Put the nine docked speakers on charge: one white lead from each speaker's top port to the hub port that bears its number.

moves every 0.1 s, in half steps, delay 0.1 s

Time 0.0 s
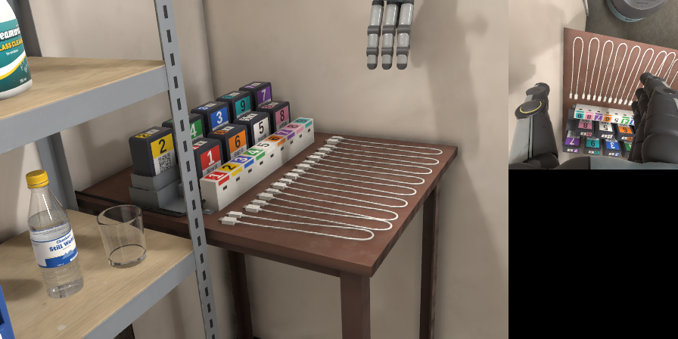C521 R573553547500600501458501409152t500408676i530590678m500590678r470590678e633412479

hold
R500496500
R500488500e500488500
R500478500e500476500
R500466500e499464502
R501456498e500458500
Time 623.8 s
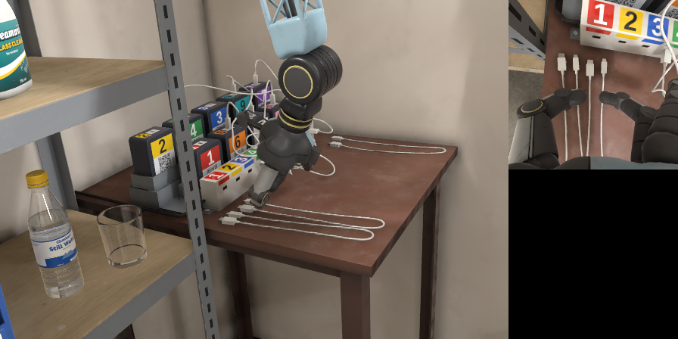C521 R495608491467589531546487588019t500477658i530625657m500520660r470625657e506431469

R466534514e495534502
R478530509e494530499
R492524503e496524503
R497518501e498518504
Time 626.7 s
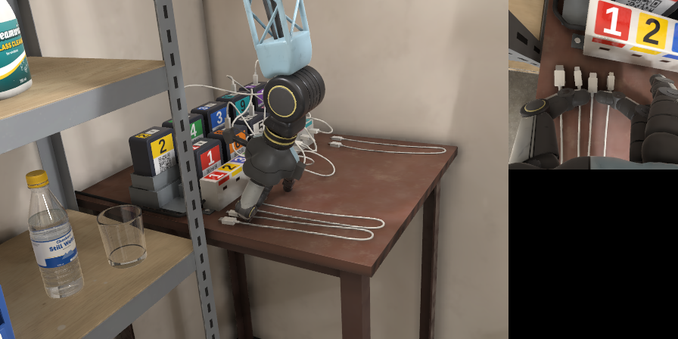C521 R489615493466589530544487589008t500482658i530603673m500514661r470609669e505438470

Ri500510494r500507495
Ri500513492r500512491
Ri500513492r500512491
Ri500513491r500512490
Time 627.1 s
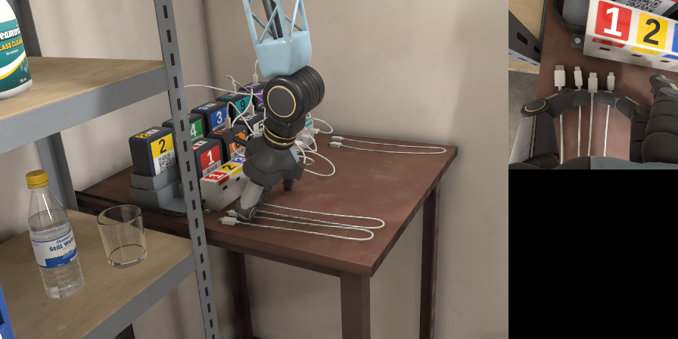C521 R489615493466589530544487589008t500483658i530608669m500514661r470615665e505438470

Ri500512491r500508493
Ri500512491r500505496
Ri500509493
hold
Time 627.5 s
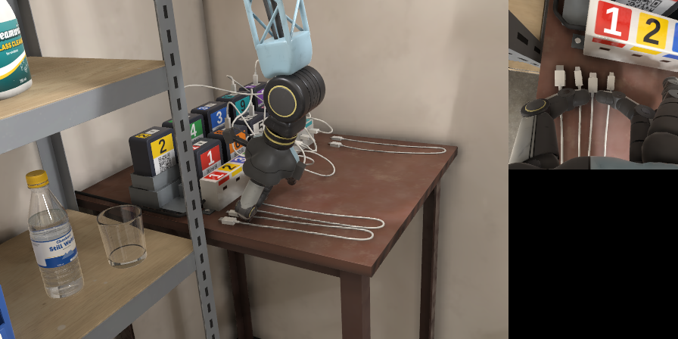C521 R489615493466589530544487589008t500483658i530621660m500514661r470625657e505438471

hold
hold
R500494500
R500482500498500499500
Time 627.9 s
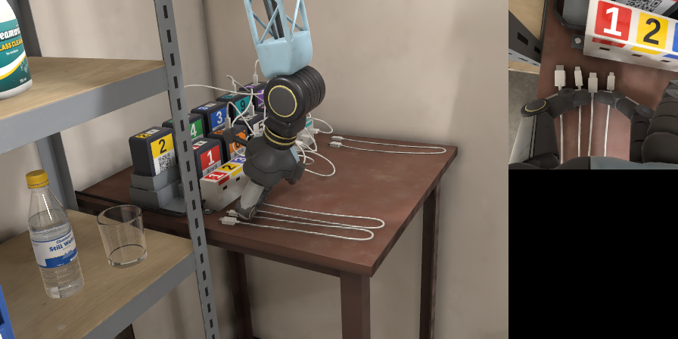C521 R489615493466589530544487589008t500483658i530625657m500514661r470625657e505438471

R496474498488502496500
R493468496476504495500
R491468500467504490500
R491466504464504487500
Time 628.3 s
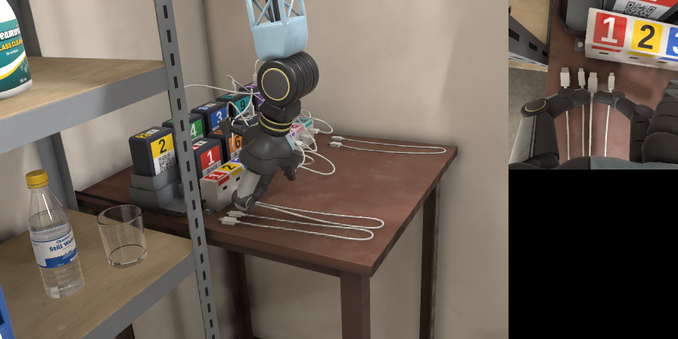C521 R488609492470594519546497589008t500482659i530625657m500513661r470625657e512429481

R491464509465502480500
R492462512468502475500
R491460518476502468500
R491464518486504462500
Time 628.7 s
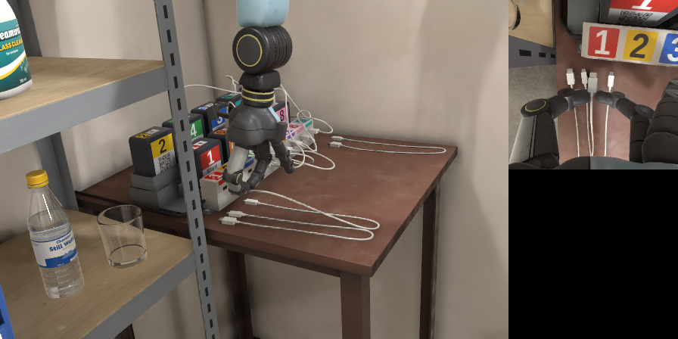C521 R487603494483599501548508587008t500482659i530625657m500513661r470625657e521423491

R485470517497504461500e452492418
R479480514504504460500e441510403
R478488518508504466500
R474492516507502477500
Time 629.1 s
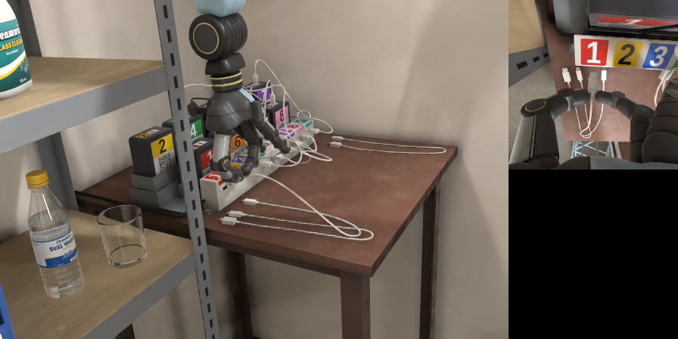C521 R485598497509600499552496585008t500482659i530625657m500513661r470625657e514420479

R475492514
R478488513504500502500
R483490512504498511500
R484492510504498515500
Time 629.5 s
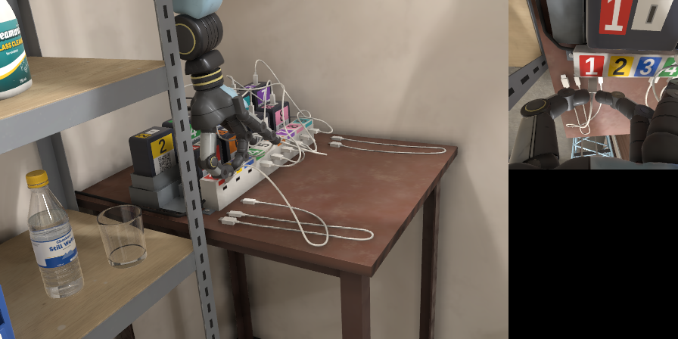C521 R480596500514599502553491585008t500482659i530625657m500513661r470625657e509423471

R487494507504498513500
R490496506505500512500
R496500504
R499500502
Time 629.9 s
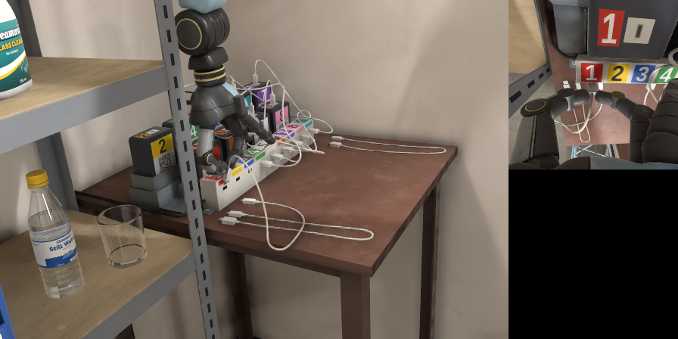C521 R478595502505600505552493585008t500482659i530625657m500513661r470625657e511420472

R509494496
R519486489
R527482487504498511500
R530482488508498524500
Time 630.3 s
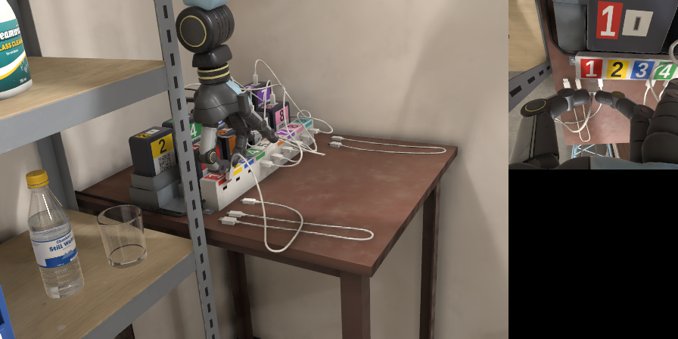C521 R480593500502600506552494585008t500482659i530625657m500513661r470625657e512416472

R533486492511500532500
R534488495512500535500
R533490496511500537500
R534490499513500538500
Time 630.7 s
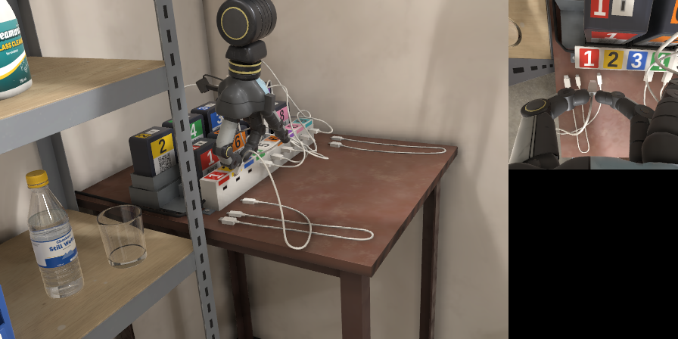C521 R486591499482598513553499585008t500482659i530625657m500513661r470625657e516411476

R535492502515500537500e522508542
R534494504516502535500e512522535
R532496503516502535500e507536535
R532496507518502536500
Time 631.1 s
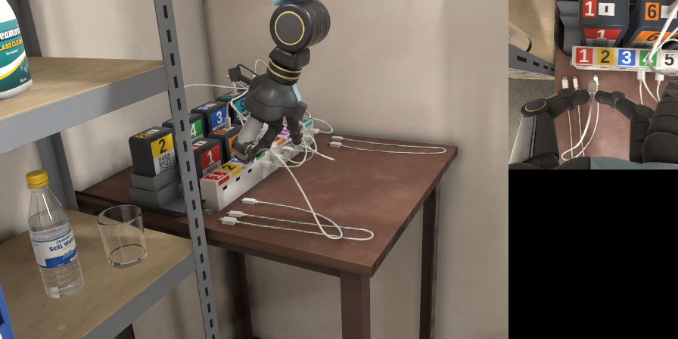C521 R493589500457587524553503585008t500482659i530625657m500513661r470625657e521413486

R534498508521500535500
R531500509523500534500
R530504511523502534500
R529506514523502534500
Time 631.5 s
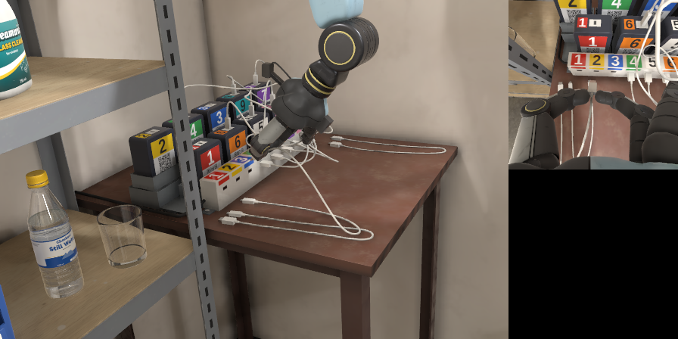C521 R498588501441573534552503585008t500482659i530625657m500513661r470625657e521422491

R529510519524500532500
R524514519527500531500e489616517
R521518520530500530500
R517524520528500529500
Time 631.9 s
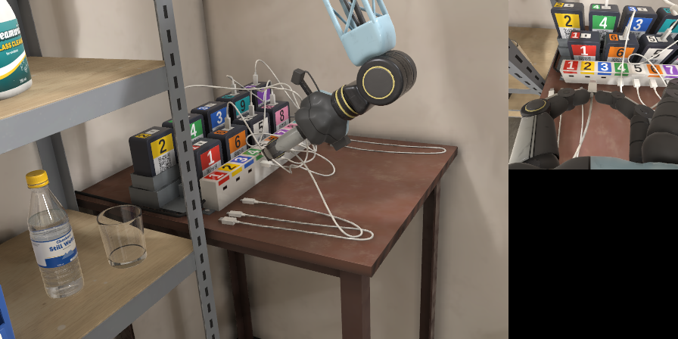C521 R503589505427552544552500585008t500482659i530625657m500513661r470625657e520442497

R514542521522500522500
R510558521516500517500
R503562517
R499554511e505560498
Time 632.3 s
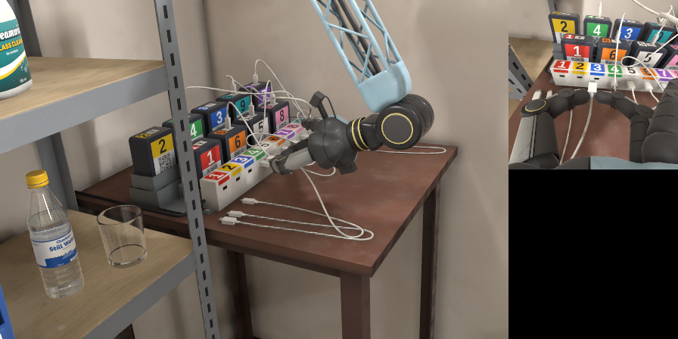C521 R505597509421535550552496585008t500482659i530624657m500513661r470625657e520465498

R497532505
hold
hold
hold
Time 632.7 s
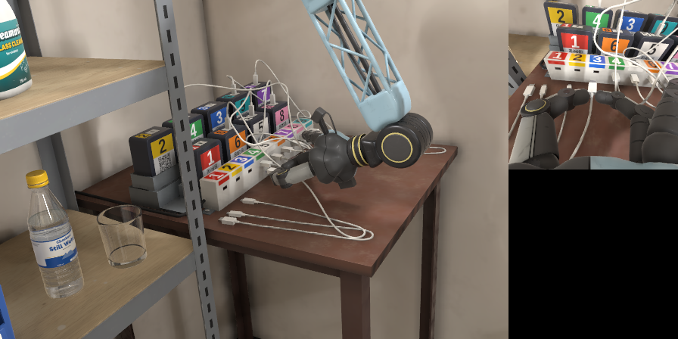C521 R505603510421534550552496585008t500482659i530624657m500513661r470625657e521473498

hold
hold
hold
hold
